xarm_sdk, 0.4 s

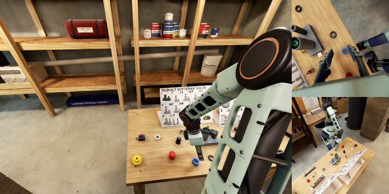R 346 -195 93, -9 -37 -92, -97 24 -1, 59. Base. Camera 9 128 696, 83 -7 -56, -8 -100 0
arm.set_servo_cartesian([346.1, -195.3, 93.5, -179.5, -22.4, -104.3])
arm.set_gripper_position(363)
base.move(0.0, 0.0, 0.0)

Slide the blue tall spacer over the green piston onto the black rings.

arm.set_servo_cartesian([331.2, -184.3, 73.3, -180.1, -22.0, -109.1])
base.move(-0.2, 0.1, 0.0)
